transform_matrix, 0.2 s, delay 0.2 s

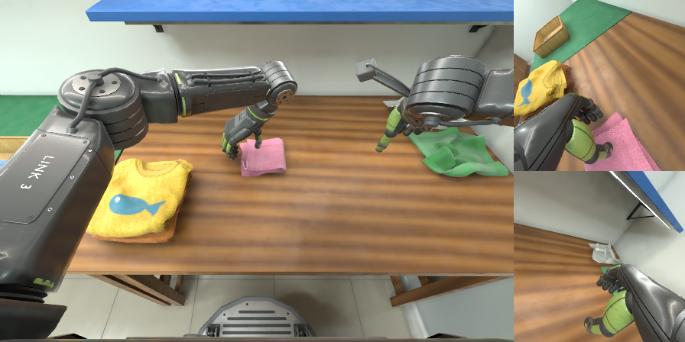R 461 -294 154, 13 -1 -99, 75 -66 11, 60, tips 15 9 124, 21 84 125, 4 84 125, -12 85 122, -28 87 109. L 539 29 44, 10 -17 -98, 1 -99 17, 48, tips 15 -15 124, 21 -78 125, 4 -78 125, -12 -79 121, -27 -81 109. Base. Head 0 52. Camera 98 -2 488, 62 0 -78, 0 -100 0
right matrix: 0.652 0.747 0.132 0.461 0.754 -0.656 -0.014 -0.294 0.076 0.108 -0.991 0.154; gripper: 0.060; thumb: 0.015 0.009 0.124; index: 0.021 0.084 0.125; middle: 0.004 0.084 0.125; ring: -0.012 0.085 0.122; little: -0.028 0.087 0.109
left matrix: 0.995 0.010 0.098 0.539 0.026 -0.986 -0.166 0.029 0.095 0.168 -0.981 0.044; gripper: 0.048; thumb: 0.015 -0.015 0.124; index: 0.021 -0.078 0.125; middle: 0.004 -0.078 0.125; ring: -0.012 -0.079 0.121; little: -0.027 -0.081 0.109
base: 0.000 0.000 0.000
head: -0.001 0.899

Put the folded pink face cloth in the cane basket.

right matrix: 0.652 0.746 0.133 0.461 0.754 -0.656 -0.014 -0.294 0.077 0.109 -0.991 0.154; middle: 0.004 0.085 0.125; ring: -0.013 0.084 0.122
left matrix: 0.995 0.010 0.098 0.538 0.026 -0.986 -0.166 0.026 0.095 0.168 -0.981 0.023; gripper: 0.047; thumb: 0.015 -0.016 0.124; ring: -0.012 -0.080 0.121
head: 0.001 0.899
